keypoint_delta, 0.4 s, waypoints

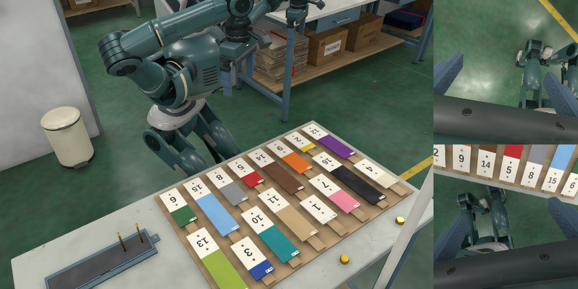R 34 449 809, 0 100 0, -54 0 -84, 110. L 293 557 1347, 1 100 0, -53 1 -85, 110. Base. Camera 1570, -4 63 77, 100 6 0

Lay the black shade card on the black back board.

R499500500501499501501500501 L500500500 B567522536
